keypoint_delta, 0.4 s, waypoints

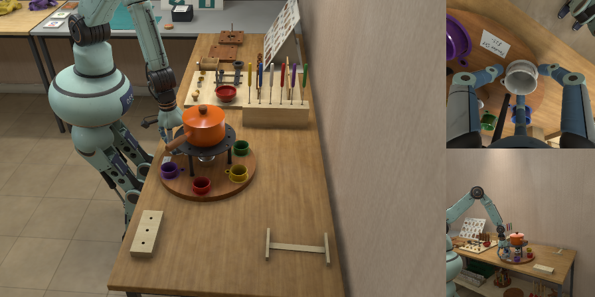R -190 836 1097, 8 100 -5, 9 4 99, 66, tips 0 -41 146, 36 21 146, -35 20 147. Base. Camera 882, -2 62 79, 100 3 0

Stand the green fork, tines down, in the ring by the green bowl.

R490465511500502521500500478t500511500i491494500m509494500 B500500500
